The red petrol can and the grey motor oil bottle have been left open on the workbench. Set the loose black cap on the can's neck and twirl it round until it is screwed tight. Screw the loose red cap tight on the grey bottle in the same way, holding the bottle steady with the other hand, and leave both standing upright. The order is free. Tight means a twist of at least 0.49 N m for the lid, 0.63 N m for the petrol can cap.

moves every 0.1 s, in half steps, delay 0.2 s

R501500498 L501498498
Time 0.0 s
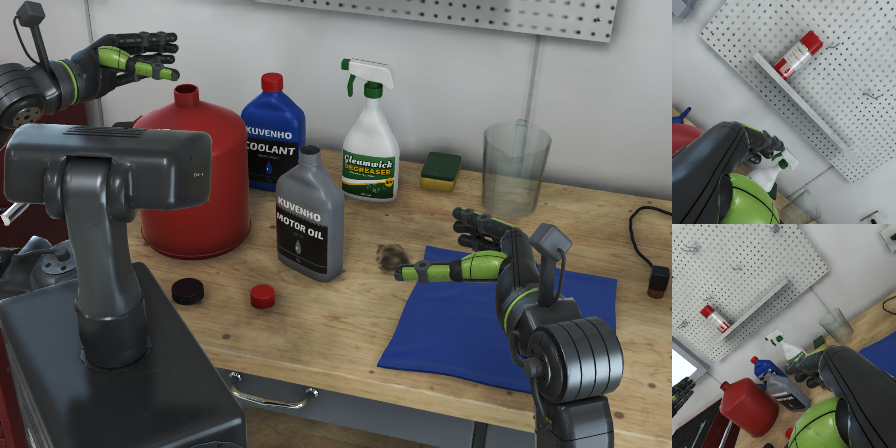C533 R526639453421518558558497581096t515488623i521606624m504606625r487607622l472604602e550704380 L444631552598509515515499401096t515512623i521394624m504394625r487393622l472396602e351684508

hold
R503498499 Li501500500r500511501l500502501
R503498499 L503498499i502500500m501500500r500542494l502524507
Li502500500m502500500r502563467l506554496
Lr503550448l507560468
Ll505537455
Ll501510466
Ll500500486
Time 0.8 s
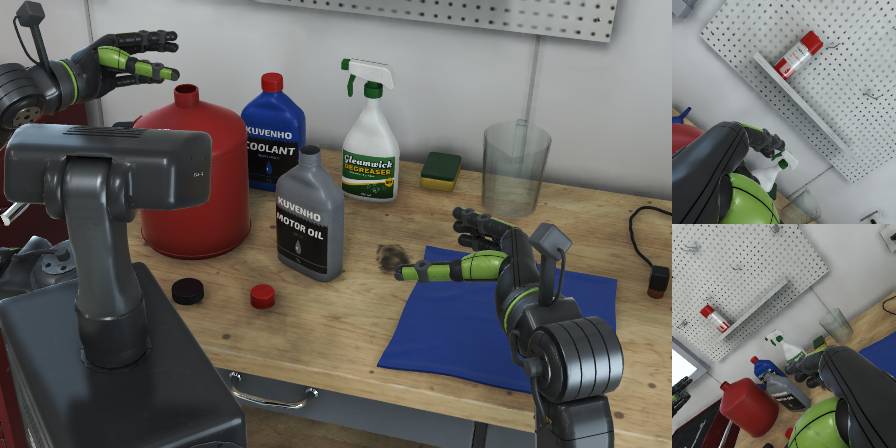C533 R526639453421518558558497581096t515488623i521606624m504606625r487607622l472604602e550704380 L444631552598509515515499401096t515512623i523394624m506394625r490461574l479462576e351684509

Lt500499500i500501500m500501500r500499495l500499494
L501482498498498506500t500495501i500505501m500505500
L500454500493494514500
L501436503490492522500t500495501m500501500
L500432504487492525500t500499500m500502500e528400546
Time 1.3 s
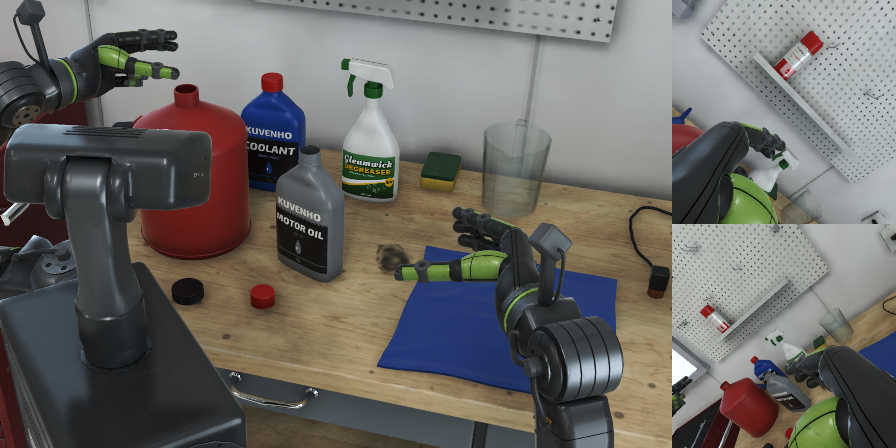C533 R525639453421518558558497581096t515488623i521606624m504606625r487607622l472604602e550704380 L444627552597514517518497402095t515508624i523399625m506398625r490460566l479461560e352677512

L498434506486490527500e534400540
L500486504484490532500e526428522
L503560503482488538500
L502602501481486540500e489482472
L503612499481484540500e489476466
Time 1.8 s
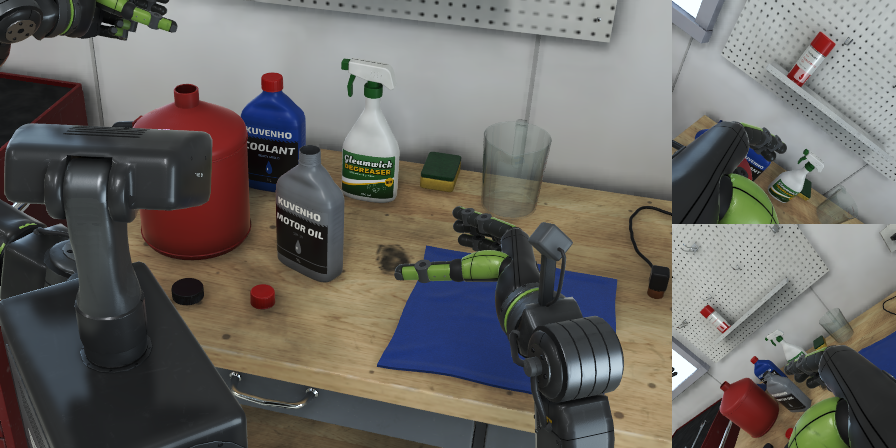C533 R526639453421518558558497581096t515488623i521606624m504606625r487607622l472604602e550704380 L443624554587545522529490405092t515507624i523399625m506400625r490460566l479461560e358656519

L505612498480484542500
L507612498480486542500
L508614501478486543500
L510614502478486543500
L508614501480484542500
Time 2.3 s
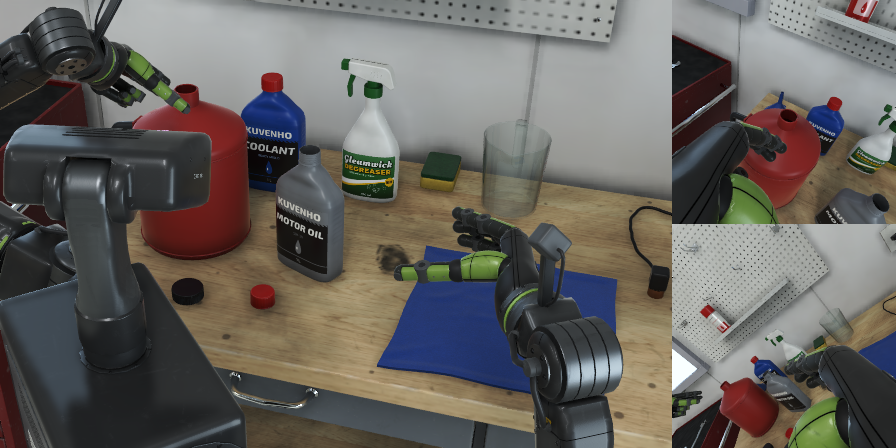C533 R526639453421518558558497581096t515488623i521606624m504606625r487607622l472604602e550704380 L443653554562575521545488412092t515507624i523399625m506400625r490460566l479461560e358648514

L508614501480484542500
L508614501480486542500
L508616501478486541500
L510610502480486537500
L508600503483488534500e587508581
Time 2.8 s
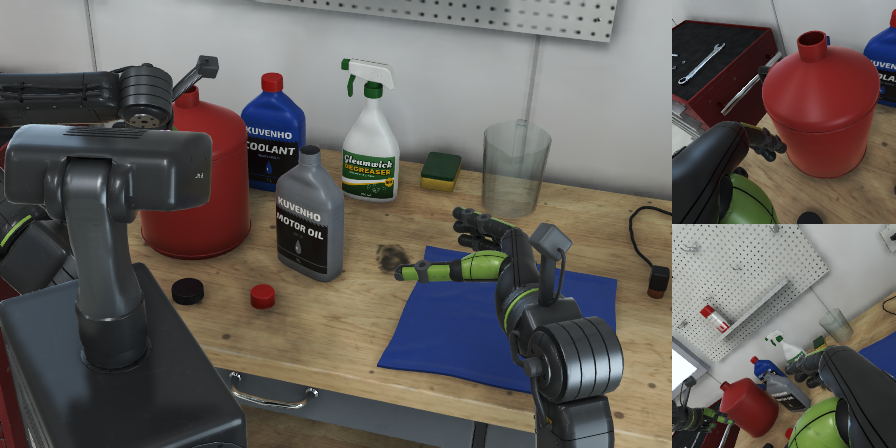C533 R526639453421518558559497581096t515488623i521606624m504606625r487607622l472604602e550704380 L443686555525596511562493422092t515507624i523399625m506400625r490460566l479461560e374636527

L504584501488490527500e575512564
L501562498493494514500e551496529
L500536496e528486506
L500510496500500500500
L500500496
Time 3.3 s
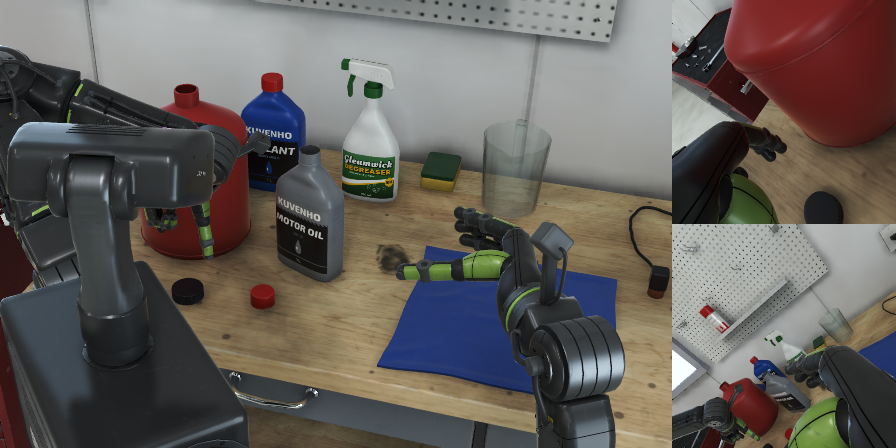C533 R526639453421518558559498581096t515488623i521606624m504606625r487607622l472604602e550704380 L444709555500600500569500428092t515507624i523399625m506400625r490460566l479461560e390635539

hold
hold
hold
L499496497
hold
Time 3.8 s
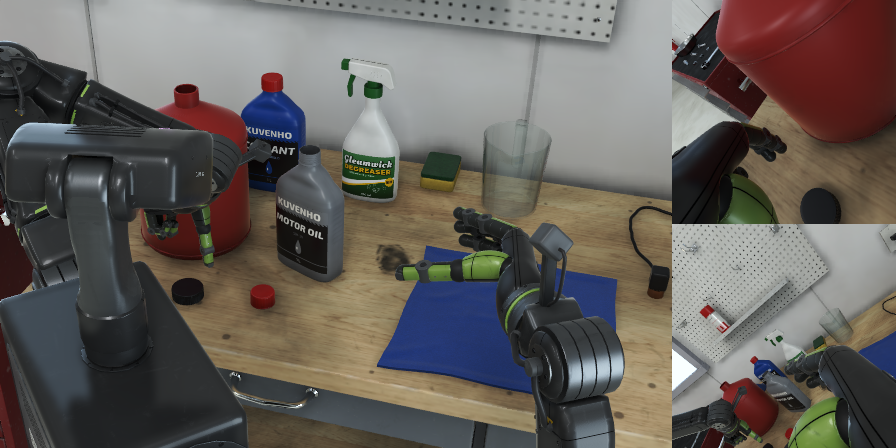C533 R526639453421518558559497581096t515488623i521606624m504606625r487607622l472604602e550704380 L444710555500600500569500428092t515507624i523399625m506400625r490460566l479461560e391635540

L499494497
L499496497
hold
hold
L498518493t500493500i500505500m500505500
L497542490i500511500m500511500
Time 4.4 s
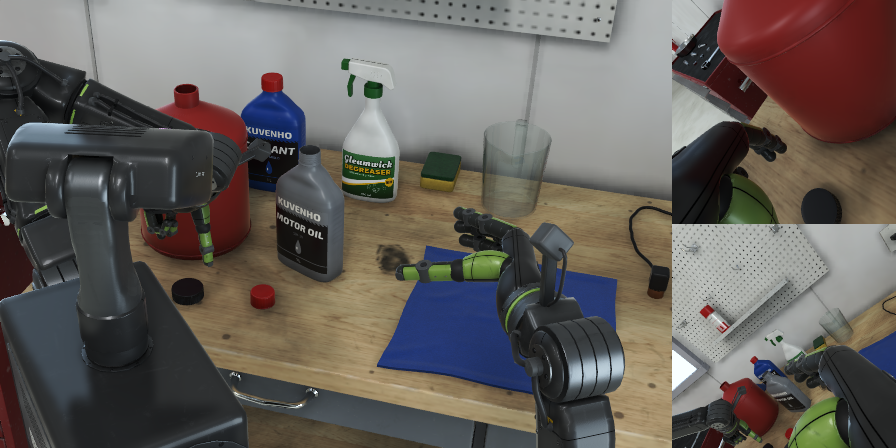C533 R526639453421518558558497581096t515488623i521606624m504606625r487607622l472604602e550704380 L443710555500600500569500428092t515507624i523399625m506400625r490460566l479461560e390635539

L496566492t500494500i501506500m500505500
L498576495t500494500i501505500m500505500
L498566495t500493501i500502500
L500544496t500483500i499508500m500508499r500500498l500500498
L499524497t500495500i500502500m500502500r500500499l500500499
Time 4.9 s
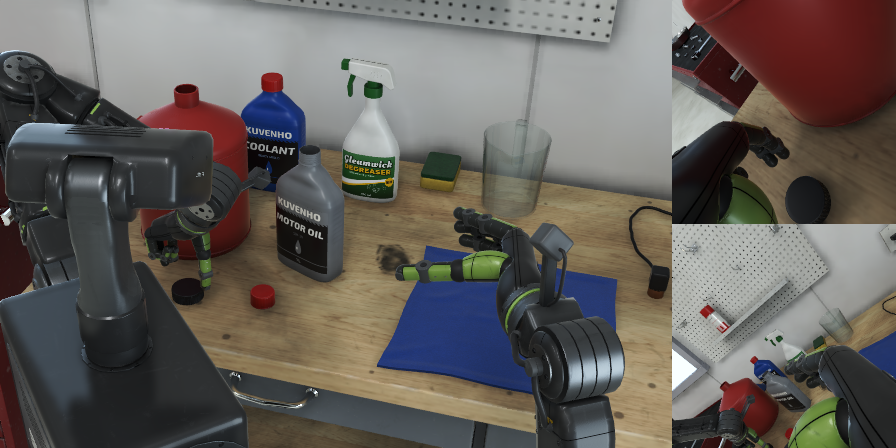C533 R526639453421518558559497581096t515488623i521606624m504606625r487607622l472604602e550704380 L443727553500600500569500428072t515496624i524410625m506409625r490460566l479461560e395644546

L499514497t500504500i500499500r500500501
Lr500500501l501500501
hold
Lm501499500
hold
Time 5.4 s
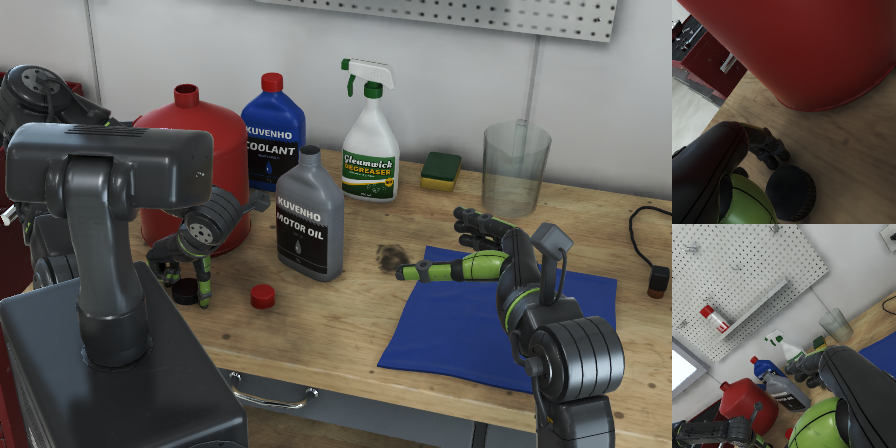C533 R526639453421518558558497581096t515488623i521606624m504606625r487607622l472604602e550704380 L443731553500600500569500428069t515495625i524411625m506411625r490460566l479461559e395647548

Lt500496500i500506500m500506500
Lt500490500i500512500m500512500
L498498499t500490500i500512500m500512500
Lt500490500i500506500m500505500
Lt500492500i500505500m500505500
Lt501487498i500508499m500508498r500500499l500500499
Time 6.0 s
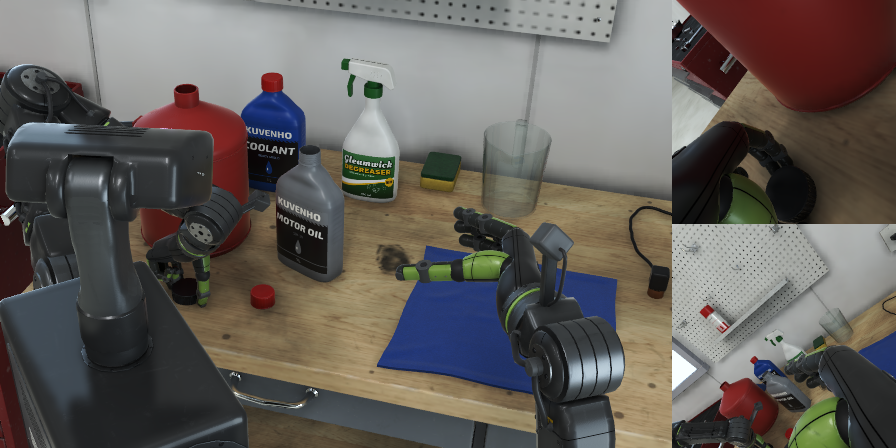C533 R526639453421518558558497581096t515488623i521606624m504606625r487607622l472604602e550704380 L443731553500600500569500428048t515486625i523423625m506423625r490460566l479461559e395647548

Lt502473493i499515497m499515496r500500497l500500497
Lt503462487i498519495m499519493
L499494497t503467490i498517496m499517495r500500497l501500497
L499486497t502469491i498519496m500518495r500500497
L499474497t502474494i498516497m500515496r500500497l501499498
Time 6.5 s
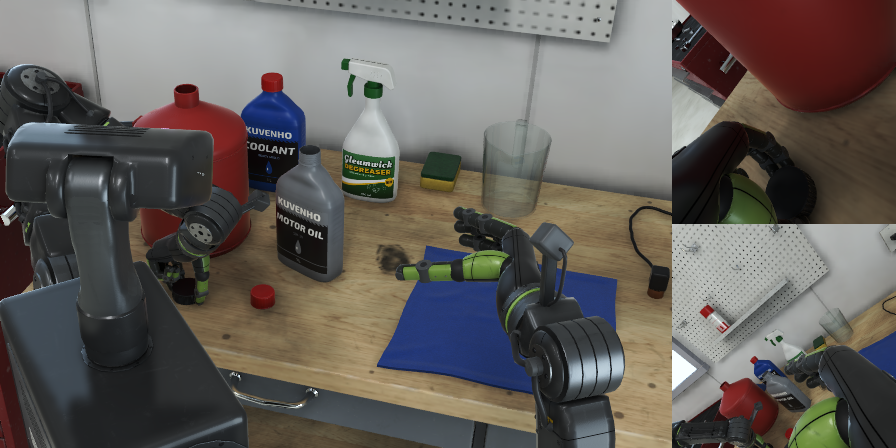C533 R526639453421518558558497581096t515488623i521606624m504606625r487607622l472604602e550704380 L443731553500600500569500428041t515482624i524425625m505425625r490460563l479461556e395647548

L499448497504498500500t501480496i498512498m501512497r500500497l500500498
L500420500509492499500t501485498i499509499m500509498r500500497l500500498
L498398506517484495500t500489498i499507499m500507499l500500498e485440460
L493388512524476492500t500492499i499505499m500505499r500499498l500499498e494414440
L492386516525472490500t500493499i499503499m501504499e494418436
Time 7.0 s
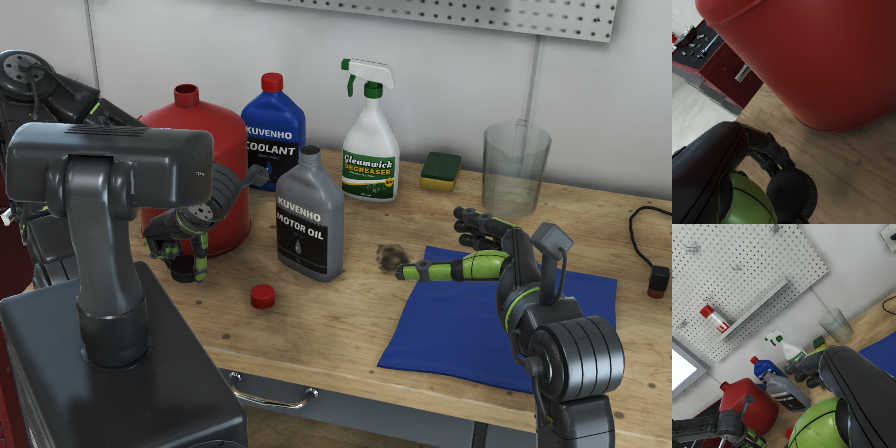C533 R526639453420518558558497581096t515488623i521606624m504606625r487607622l472604602e550704380 L443714555502600507574504433043t515484625i524426626m506426626r491460559l479460553e392636541

L492386521521470491500t501494499r499498500l500499500e488444445
L493386525514470492500t501489499i499505500m500505499r499498500
L493388530507472494500t501484498i499507499m500507498l500499500
L492390533500472496500t501478496i499510498m500510497r500499499
L490392539492472497500t501480496l500499499
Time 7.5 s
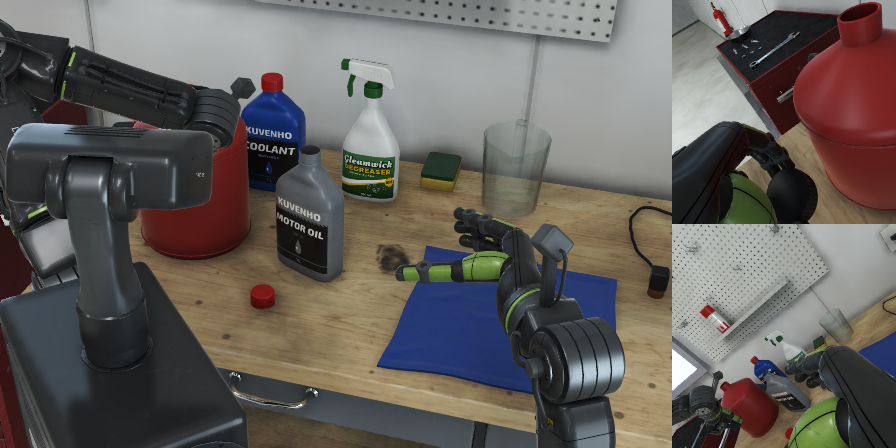C533 R526639453420518558558497581096t515488623i521606624m504606625r487607622l472604602e550704380 L441683562505597524590506456043t515485624i524426626m506426626r490458558l479459552e390621527

L488398551484472498500t501483497i499508498m500509497r500499498
L487410565478472501500t501484498i499507499m500508498
L482438583474474501500t501485498m500507498
L481470593474476501500e578494531
L482492577482484502500t502486498e568498525
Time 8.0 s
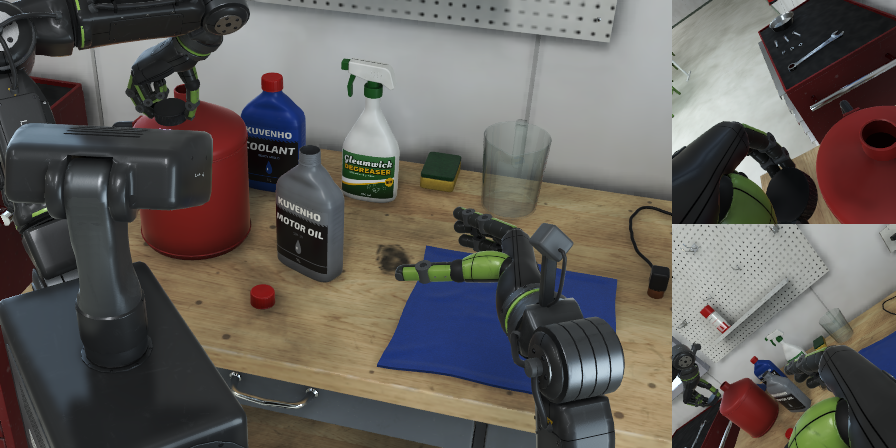C533 R526639453421518558559497581096t515488623i521606624m504606625r487607622l472604602e550704380 L437658580502600506599499483043t515484624i524427626m507426625r490457556l478458551e399615526

L489500547494492504500t502487498i499506499
L493502519m500506499
L495498502502500501500t500488499
hold
Lt500487498
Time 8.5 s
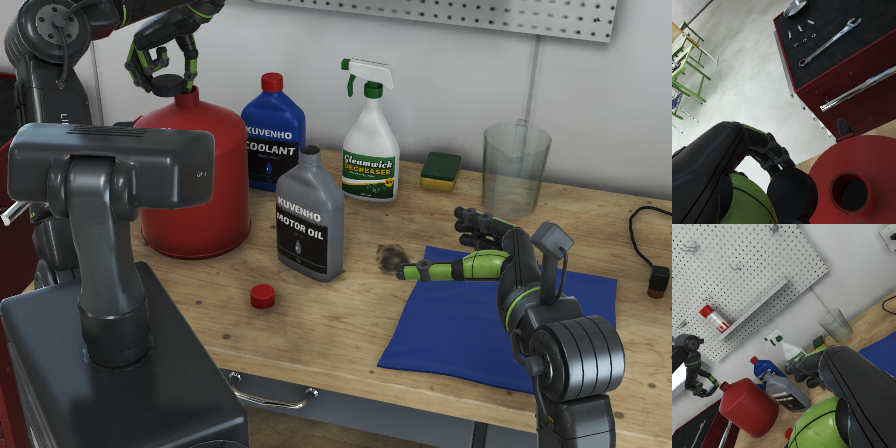C533 R526639453421518558558497581096t515488623i521606624m504606625r487607622l472604602e550704380 L435657590500600500599500489043t516485625i524427626m507426626r490457556l478458551e409615531

L501500503503500499500
L506502517507500492500t501488498m500506498
L510504531511500487500
L509506533512500485500
L509508527511500487500t501486498
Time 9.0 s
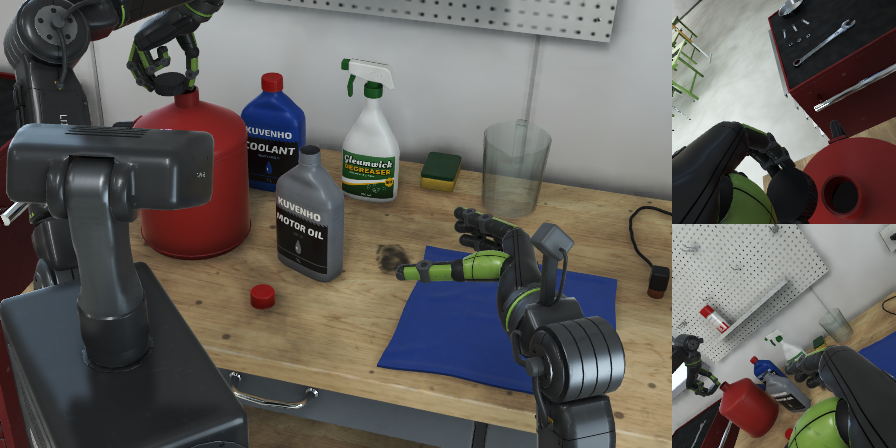C533 R526639453421518558559497581096t515488623i521606624m504606625r487607622l472604602e550704380 L437658594505600504599495489043t515485624i524427626m507426625r490457556l478458551e409617532

L508506520510500491500t501484498i499507499m500507498
L506504513507500494500
L502506505504500495500t501485498
L502508501504500495500t501486498
L504506501503500499500
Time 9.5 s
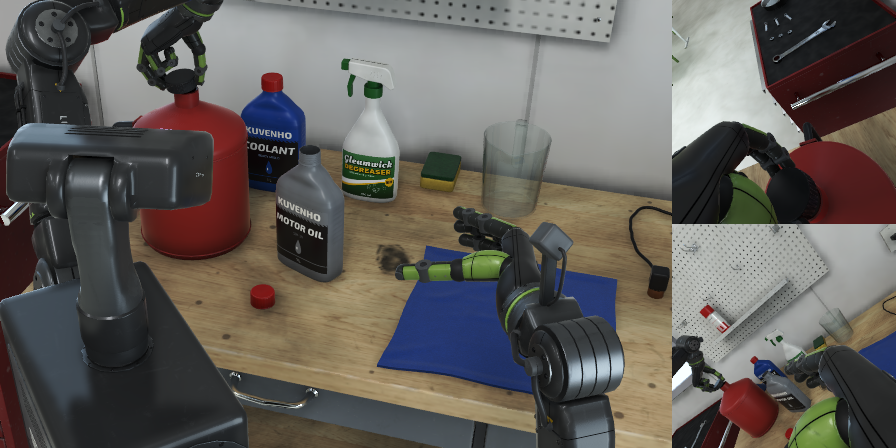C533 R526639453420518558558497581096t515488623i521606624m504606625r487607622l472604602e550704380 L439661600514598511599487488043t515484624i524426626m507426625r490457556l478458551e408619534

L506504502499500504500t501488498
L506504502493500508500i499506499
L506504500490500511500t501488499m500506499
L504506500488500515500t501487499
L503506499488500515500t501485498i499507499m500507498
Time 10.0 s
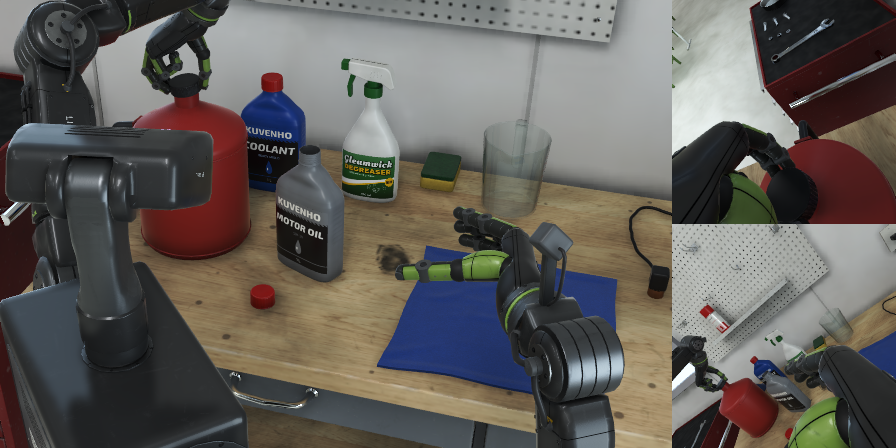C533 R526639453421518558559498581096t515488623i521606624m504606625r487607622l472604602e550704380 L441664601508600506599493489043t515485624i524427626m507426626r490457556l478458551e413620536

L501502498493500508500t501487498
hold
Lt502489499i499506499m500506499
hold
Lt501489499i499505499
